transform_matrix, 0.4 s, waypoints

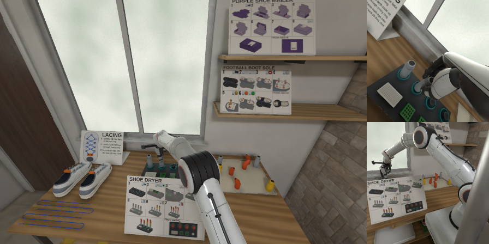R 779 394 162, 1 0 -100, 96 28 1, 26, tips 21 41 177, 34 86 178, 8 91 178, -14 61 79, -31 59 72. Base. Camera 34 165 853, 88 7 -46, 8 -100 0
matrix: -0.281 0.960 0.006 0.779 0.960 0.281 0.005 0.394 0.003 0.007 -1.000 0.162; gripper: 0.026; thumb: 0.021 0.041 0.177; index: 0.034 0.086 0.178; middle: 0.008 0.091 0.178; ring: -0.014 0.061 0.079; little: -0.031 0.059 0.072
base: 0.000 0.000 0.000

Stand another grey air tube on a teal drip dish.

matrix: -0.281 0.960 0.008 0.780 0.960 0.281 0.005 0.394 0.002 0.009 -1.000 0.151; gripper: 0.011; thumb: 0.022 0.057 0.173; index: 0.033 0.080 0.176; middle: 0.008 0.080 0.174; ring: -0.014 0.061 0.080
